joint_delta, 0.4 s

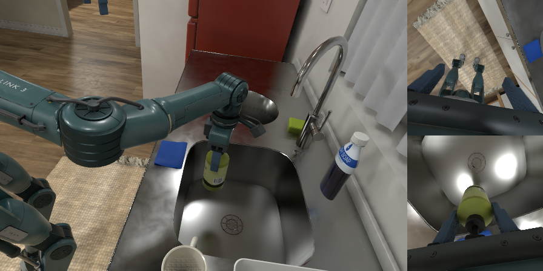R joints 74 58 -76 66 -98 87 -118, 522 -469 974, 0 -1 -100, -82 -57 1, 61. L joints 117 11 -85 82 115 -102 75, 416 -10 1253, 0 0 -100, 0 -100 0, 110. Torso joints 471. Camera 139 -800 1450, 54 56 -63, 77 -63 10

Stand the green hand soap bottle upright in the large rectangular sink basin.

R409456485424494386471494 L500501500501500500501500
